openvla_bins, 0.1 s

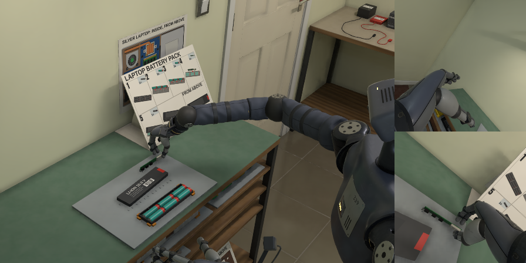R -139 78 1823, -7 83 55, -78 -38 49, 20, tips 15 29 125, 24 65 125, 6 64 125, -10 40 66, -22 39 59. L -37 250 1069, -59 -33 74, 79 -7 61, 96, tips 15 12 123, 21 -106 124, 4 -106 125, -13 -107 122, -28 -104 102. Camera 1113, 7 -83 -55

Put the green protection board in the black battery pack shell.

128 130 129 128 130 128 43 128 130 129 128 126 128 128 126 128 128 128 128 128 128 128 128 128 128 128 128 128 255 128 128 128 128 128 128 128 128 128 128 128 128 128 128 128
